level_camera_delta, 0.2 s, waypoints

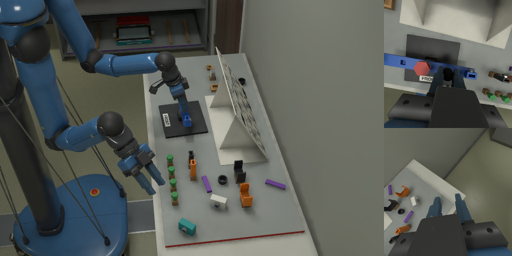R -103 1049 840, 55 73 -40, -59 0 -81, 33. L -26 1194 1374, 30 95 5, 17 0 -99, 22. Base. Camera 1348, 0 70 72, 100 0 0

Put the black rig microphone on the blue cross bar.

R500500500500500500500 L499510500500500500490 B500500500
